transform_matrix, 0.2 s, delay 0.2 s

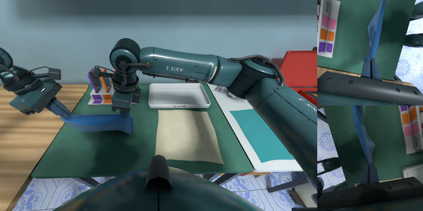R 381 123 132, 3 24 -97, 100 1 3, 3. L 375 322 133, 4 -25 -97, -100 -2 -3, 2. Base. Head 0 45. Camera 110 0 441, 71 0 -71, 0 -100 0
right matrix: -0.016 0.999 0.030 0.381 0.970 0.008 0.242 0.123 0.242 0.033 -0.970 0.132; gripper: 0.003
left matrix: 0.012 -0.999 0.039 0.375 -0.969 -0.021 -0.247 0.322 0.248 -0.034 -0.968 0.133; gripper: 0.002
base: 0.000 0.000 0.000
head: 0.000 0.784

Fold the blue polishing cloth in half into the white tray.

right matrix: -0.041 0.990 0.134 0.417 0.969 0.007 0.246 0.058 0.242 0.140 -0.960 0.188; gripper: 0.006
left matrix: -0.022 -0.991 0.132 0.412 -0.971 -0.011 -0.240 0.258 0.239 -0.134 -0.962 0.187; gripper: 0.005
